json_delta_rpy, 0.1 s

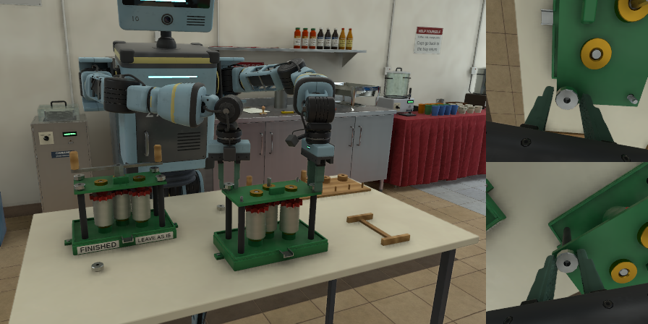R 520 48 194, 0 0 -100, 32 95 0, 29. L 610 270 195, 0 0 -100, -99 16 0, 37. Base. Camera 1470 -322 540, -88 38 -27, 39 92 1

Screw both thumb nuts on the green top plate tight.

{"right": {"grip": 0.00}, "left": {"grip": 0.00}}
